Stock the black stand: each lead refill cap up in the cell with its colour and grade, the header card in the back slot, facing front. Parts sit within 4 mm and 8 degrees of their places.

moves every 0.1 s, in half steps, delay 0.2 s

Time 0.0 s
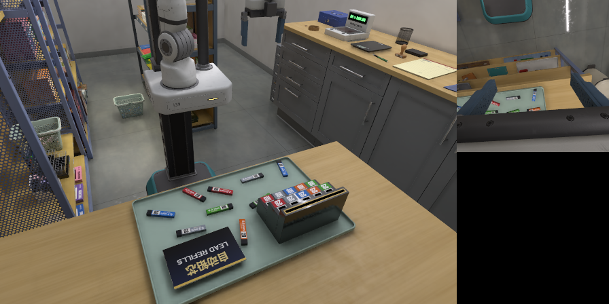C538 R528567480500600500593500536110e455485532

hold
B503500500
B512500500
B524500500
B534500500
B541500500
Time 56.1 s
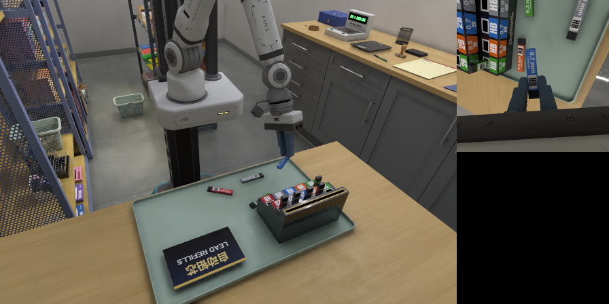C538 R547627410524590464448543574015e496498469

R503478438504526462500
R504482448506532464500
R503488458510538467500
R502490466509542469500
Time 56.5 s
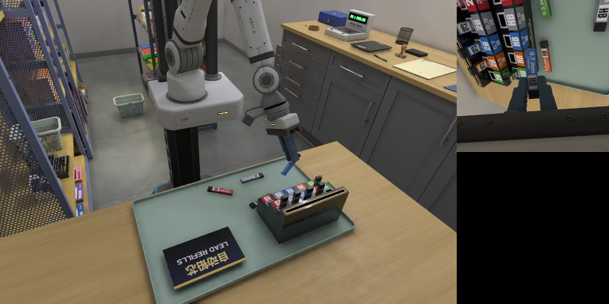C538 R547623397540582460476552582015e492499464

R499492470511544469500
R499494474511546469500
R501494474513546469500
R499496476513548471500
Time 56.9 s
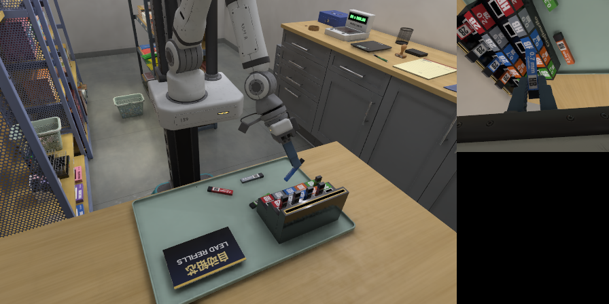C538 R548621390545576453514546588015e492500462

R499496476511548471500
R499496476511548469500
R499498476511550469500
R497500475511550471500
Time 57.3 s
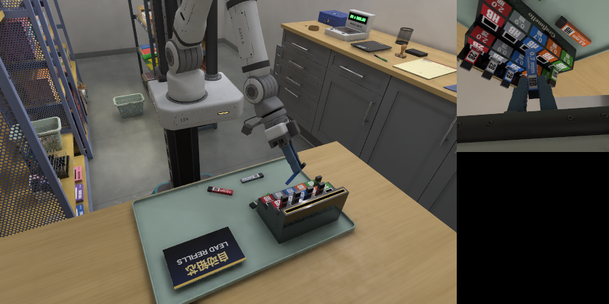C538 R547620385543571444552531580015e494501460

R496502477509550471500
R496502479509546473500
R496502483507540477500
R497506488506528485500
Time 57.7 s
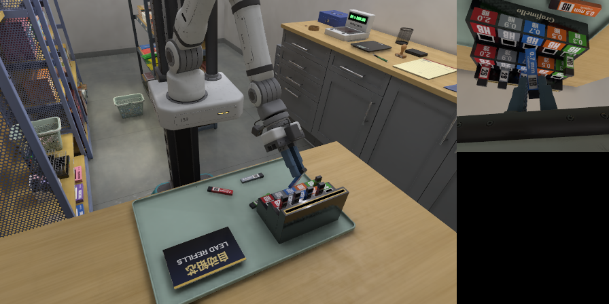C538 R547620380535566434584509554015e497503459

R497506492503518492500
R498504496502508496500
hold
hold
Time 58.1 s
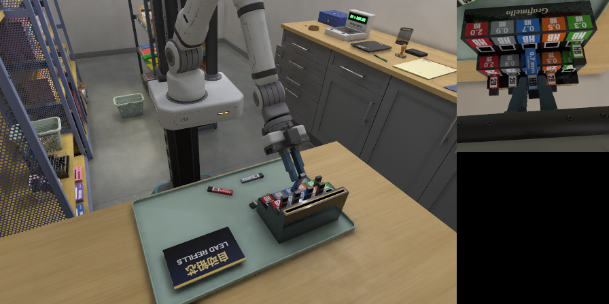C538 R546621378531566431591501541015e498504458

R500506496
R501510492498500500500
R503514490
R503514492496500498500
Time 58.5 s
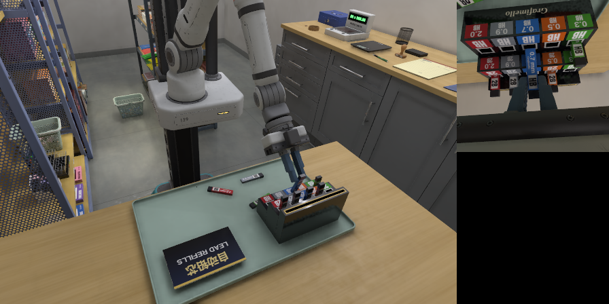C538 R546622377531566431591500541015e499505457

R498514502485500492500
R495518511475500487500
R494526515473500487500
R496530514475500489500
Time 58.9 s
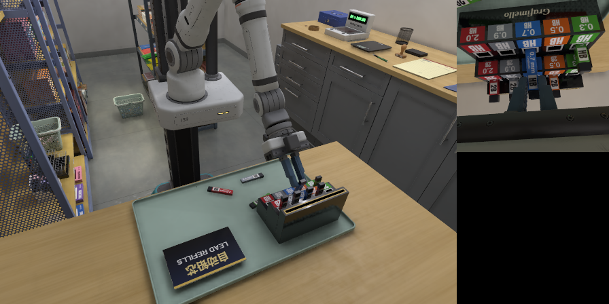C538 R546625377533560427591500541015e502509454

R497528508483500492500
R499520506
R498510502
hold
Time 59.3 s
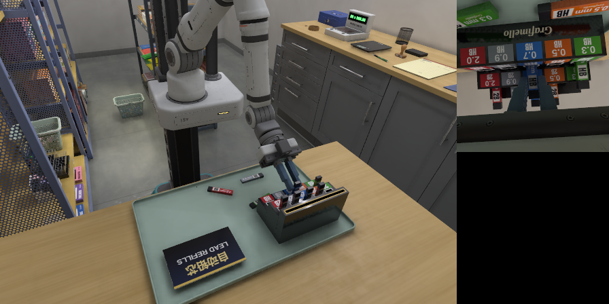C538 R546631379536545419591500541015e508516449

R498500500500500500500
hold
hold
R500498500500500500511
hold
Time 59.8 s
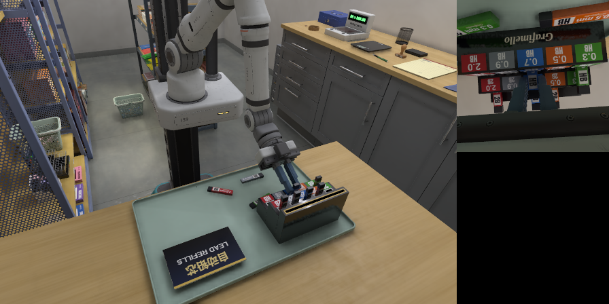C538 R545632379536545419591500541015e508516449

hold
R500496502
R497488510
R492482519500498502500
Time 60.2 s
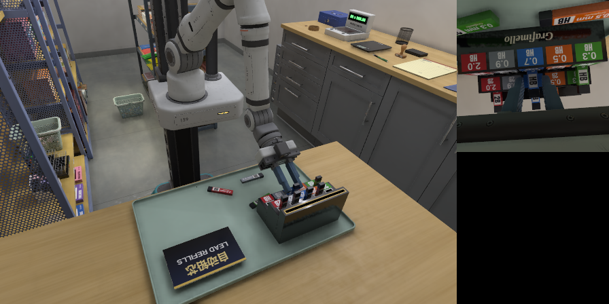C538 R545631379536545419591500541026e508516449

R486480533505492509500
R482480540510484517500
R482490540515474526500
R484504534518466534500
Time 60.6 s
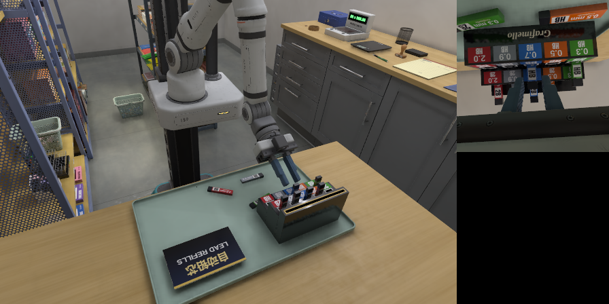C538 R543628385538550422589504546026e503510454

R485512527518460540500
R485514527516460542500
R485512527514460542500
R487512527514462540500
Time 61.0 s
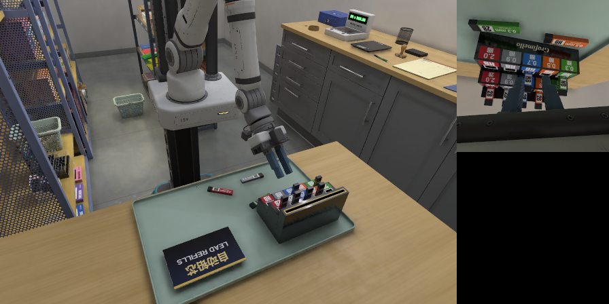C538 R540629391540569440570519569026e495503458

R483514526516466540500
R479514526520474540500
R481514526522482537500
R481514528524488535500
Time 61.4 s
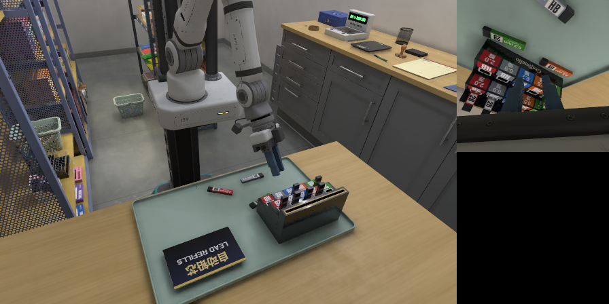C538 R536632397528587460543526587026e493501460

R479514526522486537500
R477512524518478540500
R480512520516468542500
R482510518514462542500
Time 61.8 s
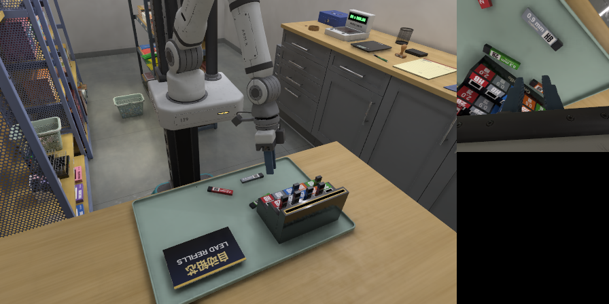C538 R532635402510596474528522594026e495502460

R482510516511460543500
R482510516509460543500
R482508514509462543500
R482508514509462543500
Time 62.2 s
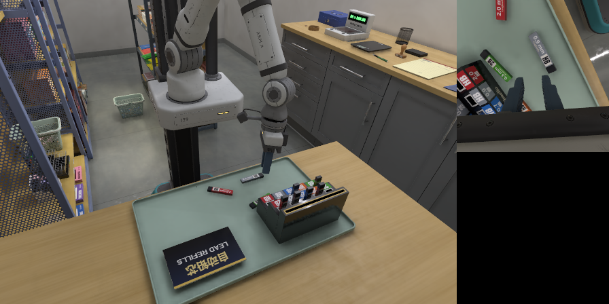C538 R528637406483597483490516598026e501505459

R483510510510466539500
R487510509508472535500
R489510505505480525500
R493510505502488516500
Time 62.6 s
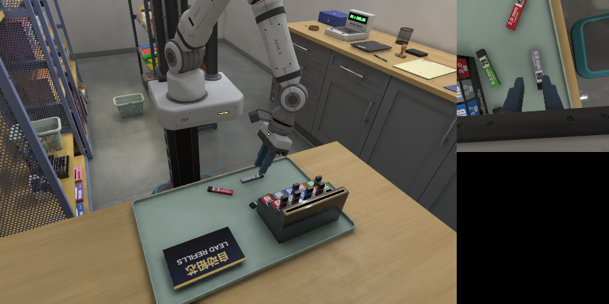C538 R525639408462591483466503594026e509510458

hold
R500502500502498502500
hold
hold
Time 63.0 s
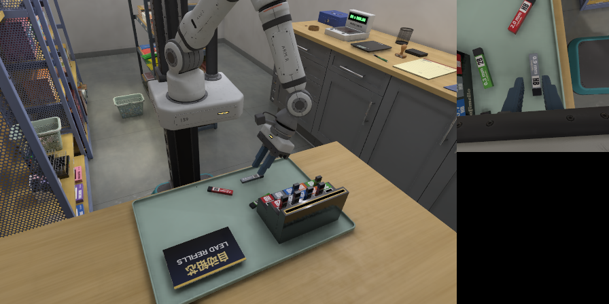C538 R524640409458589483462500592026e511512457

R497502506
R497506510500498500500
R497512508
R500518502500498498500
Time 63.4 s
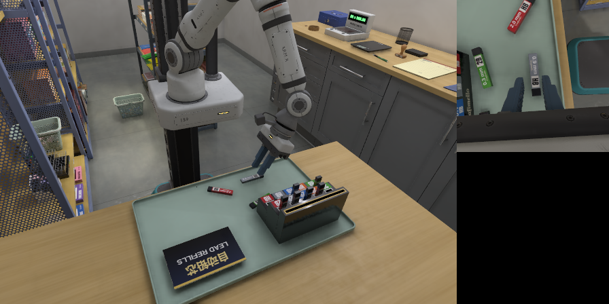C538 R524641409458589482461500592026e511512458

R500524500
R498526500
R500522500
R500514500
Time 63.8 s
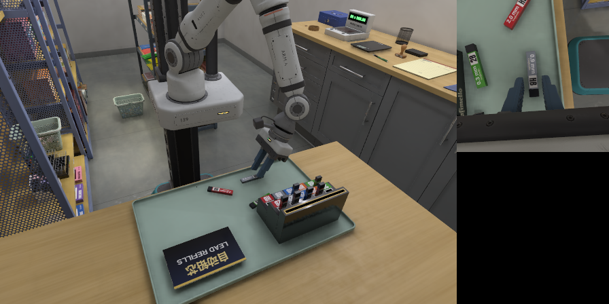C538 R524645410459589482461500592026e513514456

hold
R500502502500500500486
R500502500
hold
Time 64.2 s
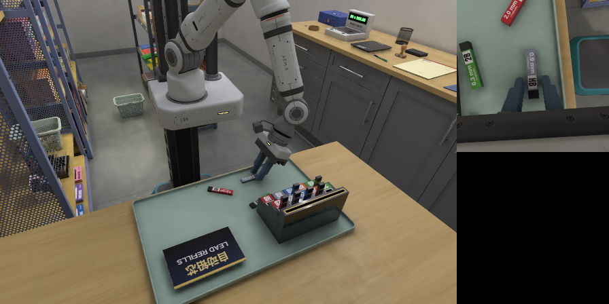C538 R524647410459589482461500592026e514516455

R500502500
hold
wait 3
R500488500
R500472500498502498500
